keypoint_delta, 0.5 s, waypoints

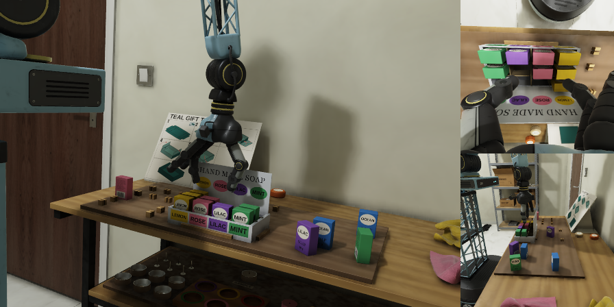R -20 236 1044, -2 100 2, -89 -3 46, 84, tips 0 -47 176, 30 125 157, 0 60 178, -30 125 157. Base. Camera 1155, 1 15 99, 100 -8 0

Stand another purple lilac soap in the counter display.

R610457432468499494530499510t500507500i500499501m500485500r500499501 B500500500
